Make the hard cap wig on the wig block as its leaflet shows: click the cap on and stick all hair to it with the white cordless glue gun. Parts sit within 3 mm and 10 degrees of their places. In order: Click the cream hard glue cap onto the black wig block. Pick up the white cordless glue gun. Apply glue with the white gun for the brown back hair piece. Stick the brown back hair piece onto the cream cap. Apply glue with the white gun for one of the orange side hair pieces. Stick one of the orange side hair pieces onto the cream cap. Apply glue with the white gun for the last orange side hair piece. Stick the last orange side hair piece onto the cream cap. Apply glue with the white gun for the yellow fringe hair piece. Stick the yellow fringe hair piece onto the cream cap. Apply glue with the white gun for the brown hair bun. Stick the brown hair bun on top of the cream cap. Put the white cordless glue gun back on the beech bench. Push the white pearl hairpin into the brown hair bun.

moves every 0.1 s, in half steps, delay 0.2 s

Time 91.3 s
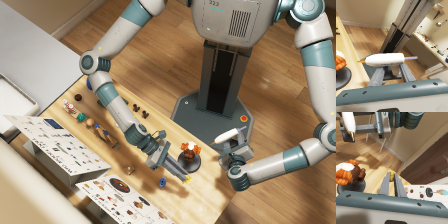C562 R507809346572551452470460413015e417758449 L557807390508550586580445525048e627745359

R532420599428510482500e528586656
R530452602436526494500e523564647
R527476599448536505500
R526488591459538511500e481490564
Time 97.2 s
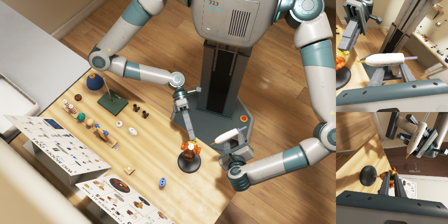C562 R516817387526535410489409461015e420771468 L557807390508550586579444525048e627745359

R500494497510500497500
R500496497507500498500e493478467
Re496482469
hold
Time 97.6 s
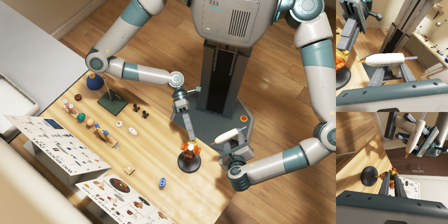C562 R516816387527540412487411455015e418767462 L557807390508550586579444525048e627745359

hold
hold
hold
R500500500500500500490
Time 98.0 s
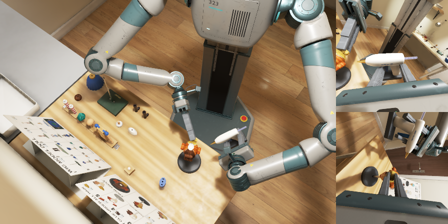C562 R516816387527541413486412455015e418765459 L557807390508550586579444525048e627745359

R500502503
R502502507
R503504510
R504502511
R505502514
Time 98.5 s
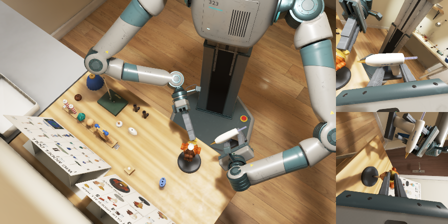C562 R516816387527541413486412455014e418766459 L557807390508550586579444525048e627745359

R505502514502500501500
hold
hold
hold
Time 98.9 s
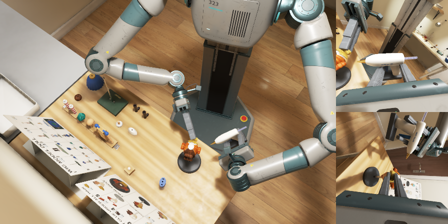C562 R516817388527541413487412454014e418766460 L557807390508550586579444525048e627745359

R491488518 L486512476497498508500
R473476535502500501500 L471526450495494516500
R437476539502500504500 L456540423493490525500
R403484534502500504500 L449546410491490528500e454512500
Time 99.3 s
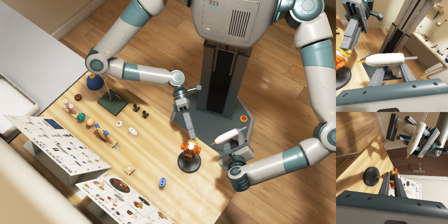C562 R516817389526541413487412454014e418766460 L557808389508550586580445525048e627745359

R390492524501500506500 L444550403488490531500e444512500
R397496516502500504500 L443552400487490533500e438516502
R417498512502500504500 L445556401487488533500e431520504
R438500508 L448562407485488532500
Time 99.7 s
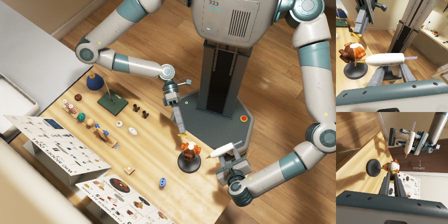C562 R503814395525543413489412453014e408757470 L549815374495554584586459531048e620747359

R464500505 L456572423487490530500
L469576443486492527500
L482570468491494518500
L491556485493496509500
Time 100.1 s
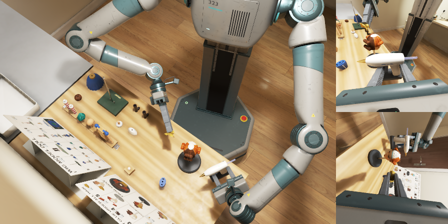C562 R491814396525544414490413452014e401748477 L540826358479557579589478539048e609751360

L498536496
hold
hold
L502498504
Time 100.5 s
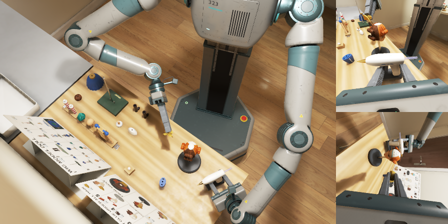C562 R490814396525544414490413452014e400748478 L537836354473558576590487542049e600756363

hold
hold
hold
L503508502502500501500
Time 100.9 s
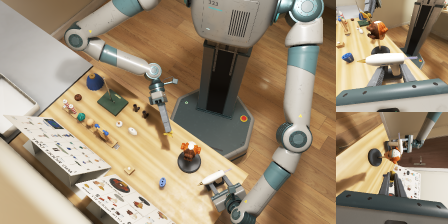C562 R490814396525544414490413452014e400748478 L538837354473559576590487542049e600756363

L503520502504500501500
L503524502
L502518504504502501500
L502508504503502500500
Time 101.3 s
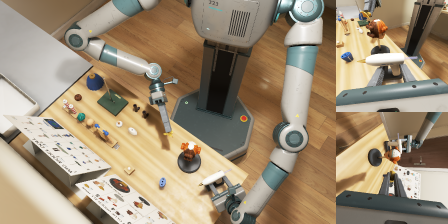C562 R490814396525544414490413452014e400748477 L538839354472558577590487542049e597757364

hold
hold
L504500505498500499525
hold
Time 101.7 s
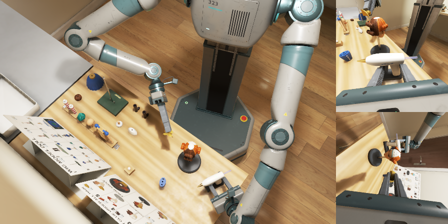C562 R490814396525544414490413452014e401748477 L538841354473556578590486541048e587757367

R502498501
hold
hold
hold
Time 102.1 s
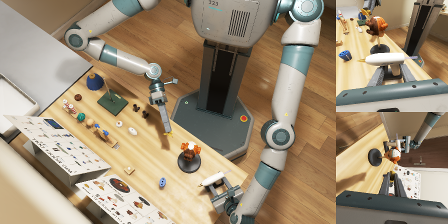C562 R490814396525544414490413452014e401748477 L538841354473557578590486542048e587758367

hold
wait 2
L512480479492500494500
L520464452484502488500
L529448426475502483500
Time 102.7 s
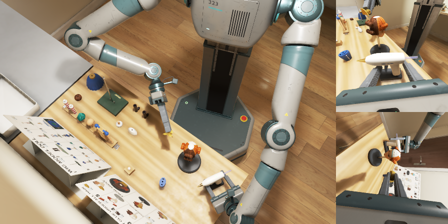C562 R490814396525544414490413452014e400748478 L538841354473557578590486542073e587758367

L530440419473504482500
L523424434477502487500
L509406459481502492500
L495396491483502499500
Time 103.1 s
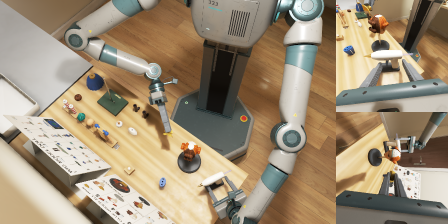C562 R490814396525544414490413452014e400748478 L541836345478565572589483542073e594750361

L485392516483502502460
L476392537483504502460
L469396549483504502460
L461404561483504502466
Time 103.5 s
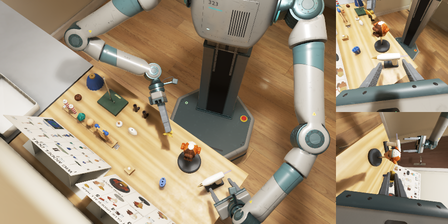C562 R490814396525544414490413452014e400748478 L541819339483576563589485543062e609740355

L455416571483502502500e528454486
R502498501 L446432582483504502500
L443446590483504502500
L438464596486504502500
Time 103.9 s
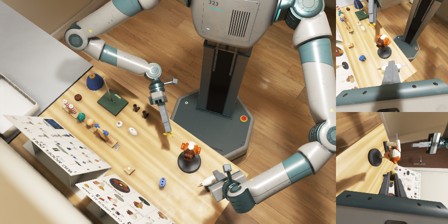C562 R490814396525544414490413452014e400748478 L536804346484581556590489542000e619731352

L438478599484504501500
L436496599484504501500
L437512598483504502500
L444534588483504502500
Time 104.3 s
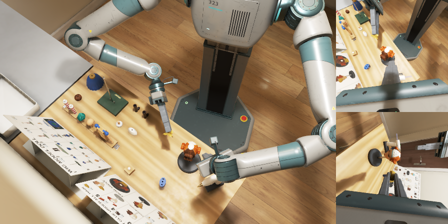C562 R490814396525544414490413452014e400748478 L524796363485587546591494541000e617727351

L455552574484504501500
L469558549489502501500
L484556528493502502500
L497538510
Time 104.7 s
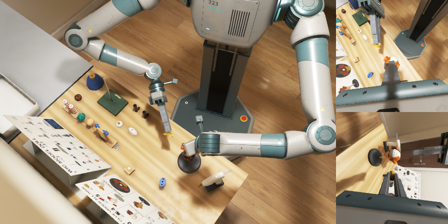C562 R490814396525544414490413452014e400748478 L514801377486592537592498539000e608729351

L502520504
hold
hold
hold
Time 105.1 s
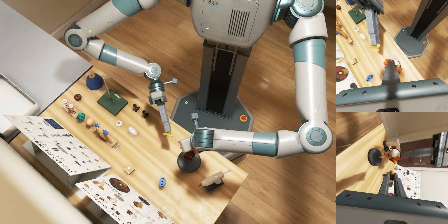C562 R490814396525544414490413452014e400748477 L512808381485593535592500538000e606733352

L502512501498500499500
L503524500
L502526501
L503520500
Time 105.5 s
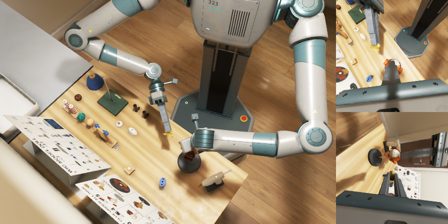C562 R490814396525544414490413452014e400748478 L512810381486593535592500538000e606734352

L503512500
L504510501
hold
hold
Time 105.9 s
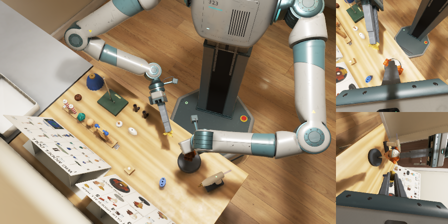C562 R490814396525544414490413452014e400748478 L512812381486593534592500538000e605735353

L504494501
L506476499500500500540
L511438489506498499540e513462487
L522406472510498500540
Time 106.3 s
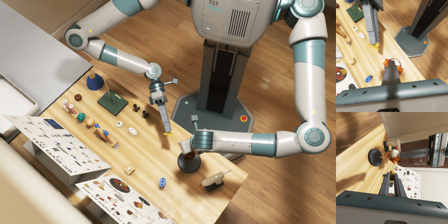C562 R490814396525544414490413452014e400748477 L512812381486593534592500538000e605735353

L541420441517496501539
L561456411520496500500
L573496390523496500500
L579518382523496500500
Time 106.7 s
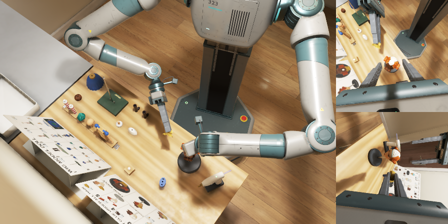C562 R490814396525544414490413452014e400748478 L516800374485591540592497540076e609728351

L578532383523494500500
L577544388523494500500
L572556394521496499500
L565568403521496499500
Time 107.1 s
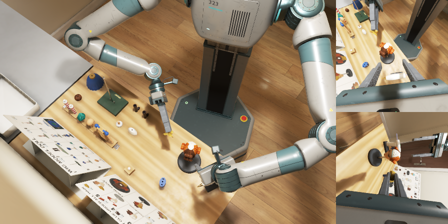C562 R490814396525544414490413452014e400748478 L527802357484585550591493541076e617730352

L553578425518496499500
L542582446515496497500
L533586467512498497500
L518586499512498497500
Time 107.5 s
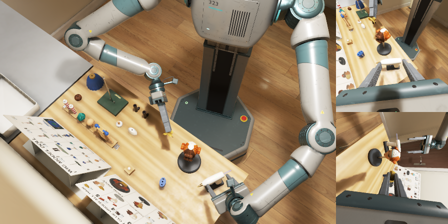C562 R490814396525544414490413452014e400748478 L539814339482576562590487542076e612736353

L506584528511498499500
L497570543
L495552542
L497530530
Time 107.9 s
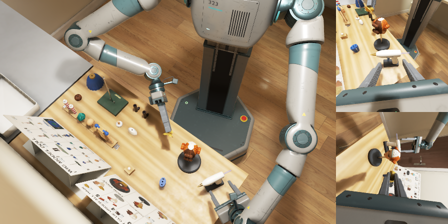C562 R490814396525544414490413452014e400748478 L542828338481571568589483543076e599744357

hold
hold
hold
L502500501501500498500
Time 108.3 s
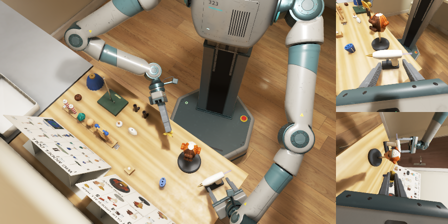C562 R490814396525544414490413452014e400748478 L541834343482571568589482543076e599749359

hold
hold
L502496504
L501506511
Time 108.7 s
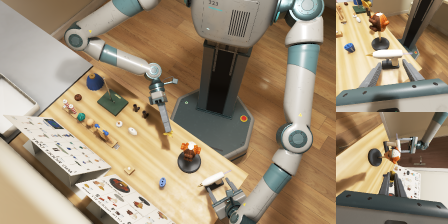C562 R490814396525544414490413452014e400748478 L541834343482571568589481542076e597749360

L498520526499500502500
L494536541
L490544548
L492542547
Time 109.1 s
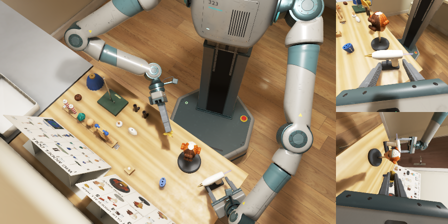C562 R490814396525544414490413452014e400748478 L540836345482571568589481542076e598750360

L492534539
L495522526
hold
hold
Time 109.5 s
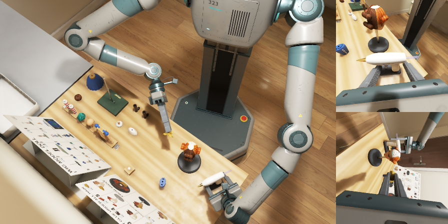C562 R490814396525544414490413452014e400748478 L539843352482571568589482542076e600754362

hold
L500498503500500500471
hold
hold
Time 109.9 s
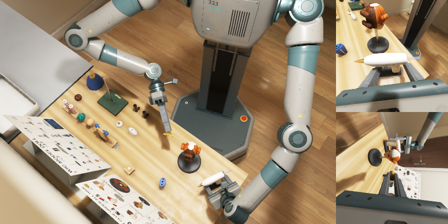C562 R490814396525544414490413452014e400748478 L538844353482571568589482542076e600755363

L503496502
hold
hold
hold
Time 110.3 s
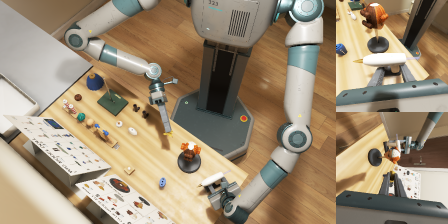C562 R490814396525544414490413452014e400748478 L538844353482571568589482542048e600755363

hold
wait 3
L505462504502498497500
L504428508503498492500
L503400522505496486500
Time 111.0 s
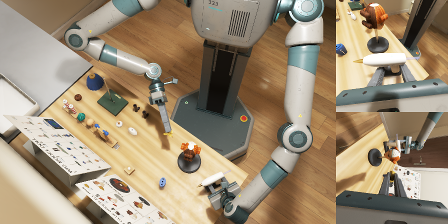C562 R490814396525544414490413452014e400748478 L538844353482571568589482542048e600755363

L501390544509496482500e546450473
L500390566512494479500e546454477
L496398583513492477500e538462481
L494416602514492478500e536474490
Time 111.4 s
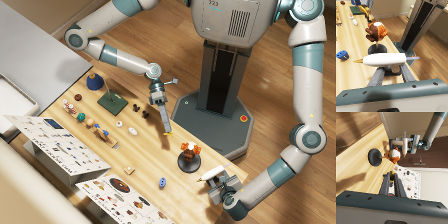C562 R490814396525544414490413452014e400748478 L538829357486570570586473544048e608749359

L493434613514492478500
L493452623514494478500
L492464628516494477500
L492474628517492478500
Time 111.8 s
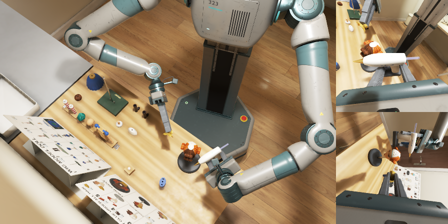C562 R490814396525544414490413452014e400748478 L537815374492567574579459545048e616743357

L492480625516492479500
L493486611513494483500
L494492589511496486500
L496504558
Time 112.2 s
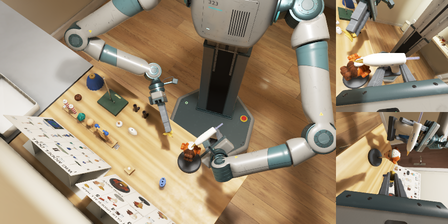C562 R490814396525544414490413452014e400748478 L535811392497561579572447544048e617745358

L500516530504498495500
L501522511
L502522504
L502516501
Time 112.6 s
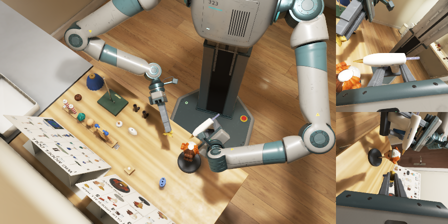C562 R490814396525544414490413452014e400748477 L534812404499558582568440543048e616748359

hold
hold
hold
hold
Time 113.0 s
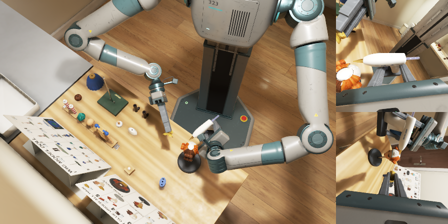C562 R490814396525544414490413452014e400748477 L534815404499558582567440543048e615750360

hold
hold
L502498501
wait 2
L502508501500498503500
L500516500499498504494
hold
L500508500
hold
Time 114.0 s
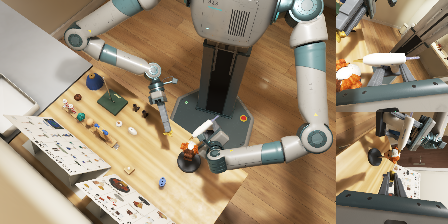C562 R490814396525544414490413452014e400748478 L534817404498558582568441544043e615751360

hold
hold
hold
L506498502
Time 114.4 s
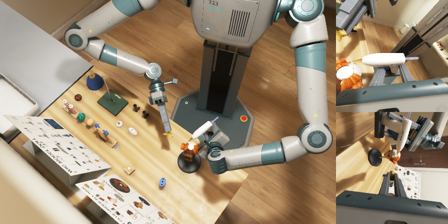C562 R490814396525544414490413452014e400748478 L534818404497558581568442544043e615751361

L509500505
L512500504
L514500505e505494496
L512500504
L512500504
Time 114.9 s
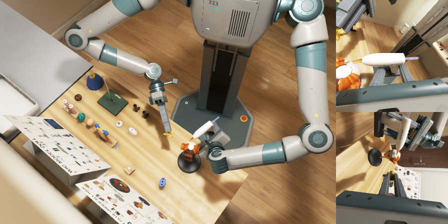C562 R490814396525544414490413452014e400748478 L535818404497558581568442544043e616752361

L513500503
L513500503
L513500500
L513500500
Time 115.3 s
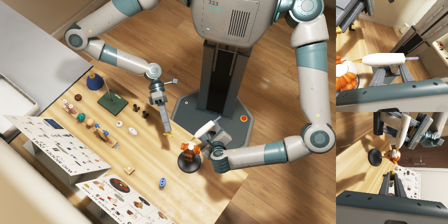C562 R490814396525544414490413452014e400748478 L537819404497558581568442544043e618751361

L513500500
L511500499
L512500497
L511498496
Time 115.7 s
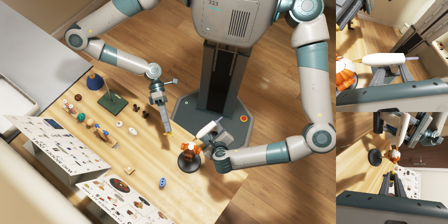C562 R490814396525544414490413452014e400748478 L538819404497558581568442544043e619751361

L512498494
L509498495
L509498495
L506496495
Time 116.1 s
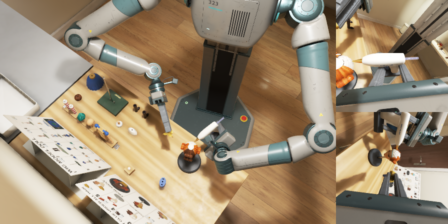C562 R490814396525544414490413452014e400748478 L540819403497558581568442544043e621751361

L504494495
L501492496
L498490496
L495490496
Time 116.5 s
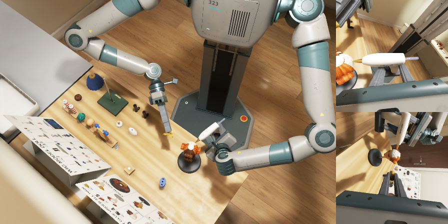C562 R490814396525544414490413452014e400748478 L541819402497558581568442544043e621750361

L494490498
L494490498500500500505
hold
hold
